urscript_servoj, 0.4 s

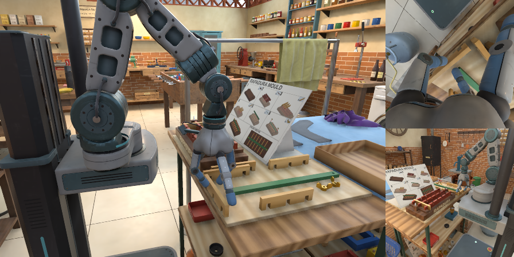R joints 97 -93 7 135 0 37 -6, 312 -179 842, 0 0 -100, 100 5 0, 21, tips 0 -20 158, 124 0 138, 0 20 157, -124 0 138. Torso joints 542. Base. Camera 123 -736 1187, 22 92 -31, 97 -23 -1
servoj([1.6845, -1.6316, 0.1294, 2.3618, 0.0000, 0.6512, -0.1022])
rq_move(221)
set_thumb([0.000, -0.020, 0.158])
set_index([0.124, 0.000, 0.138])
set_middle([0.000, 0.020, 0.157])
set_ring([-0.124, 0.000, 0.138])
set_torso([0.542])
set_base([0.000, 0.000, 0.0000])

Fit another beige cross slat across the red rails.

servoj([1.6773, -1.6248, 0.1749, 2.3769, 0.0003, 0.5898, -0.1019])
rq_move(241)
set_thumb([0.000, -0.013, 0.158])
set_index([0.124, 0.000, 0.139])
set_middle([0.000, 0.014, 0.157])
set_ring([-0.123, 0.000, 0.138])
set_base([0.000, 0.000, -0.0005])
